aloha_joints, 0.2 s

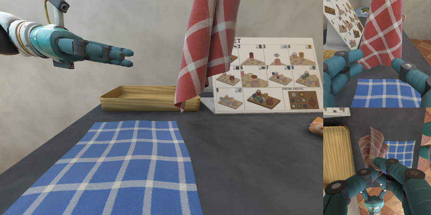R joints 140 56 -64 91 124 -114 -103, 409 -91 1200, 0 1 -100, -100 -1 0, 0, tips 0 -4 145, 12 3 148, -12 2 146. L joints 49 70 -26 116 -39 46 -157, 435 82 985, 0 -98 -17, -100 -1 3, 40, tips 0 29 145, 12 -28 146, -12 -28 147. Torso joints 410. Base. Head 0 23. Camera 192 0 975, 92 0 -39, 0 -100 0
[0.861, 1.215, -0.457, 2.016, -0.675, 0.797, -2.746, 0.32, 0.000, 0.029, 0.145, 0.012, -0.028, 0.146, -0.012, -0.028, 0.147, 2.439, 0.983, -1.119, 1.594, 2.159, -1.992, -1.804, 0.00, 0.000, -0.004, 0.145, 0.012, 0.003, 0.148, -0.012, 0.002, 0.146, 0.410, 0.000, 0.000, 0.000, 0.000, 0.399]

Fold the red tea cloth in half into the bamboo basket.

[0.855, 1.205, -0.461, 2.008, -0.683, 0.799, -2.756, 0.32, 0.000, 0.029, 0.145, 0.012, -0.029, 0.146, -0.012, -0.029, 0.147, 2.440, 0.983, -1.119, 1.593, 2.159, -1.993, -1.805, 0.00, 0.000, 0.023, 0.127, 0.012, -0.021, 0.133, -0.012, -0.019, 0.134, 0.410, 0.000, 0.000, 0.000, 0.000, 0.400]
